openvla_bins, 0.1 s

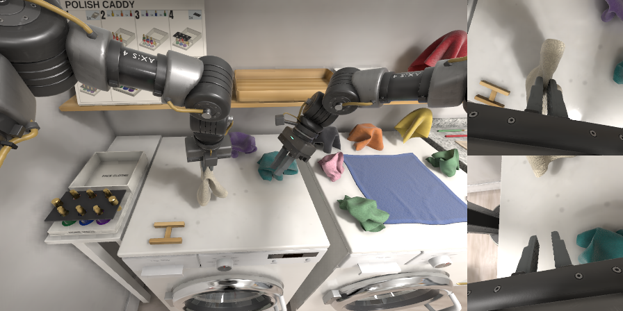R 133 40 602, -48 78 40, -25 -56 79, 22. L -76 33 573, -13 55 83, 97 -10 22, 8. Base. Head -3 41. Camera 557, 0 -75 -66

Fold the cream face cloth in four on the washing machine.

128 128 128 128 128 128 51 115 123 130 128 125 134 11 128 128 128 128 128
